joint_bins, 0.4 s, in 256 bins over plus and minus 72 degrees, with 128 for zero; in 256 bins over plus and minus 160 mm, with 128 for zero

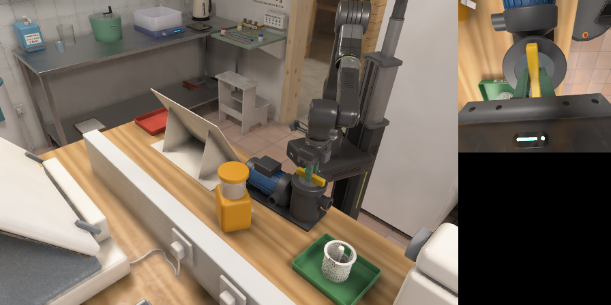R joints -56 24 89 0 67 -59, 362 330 174, 0 0 -100, -91 -42 0, 15. Torso joints 472. Base. Camera 918 1028 854, -30 -76 -57, -93 37 0

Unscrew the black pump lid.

128 128 128 128 128 128 128 128 128 128 128
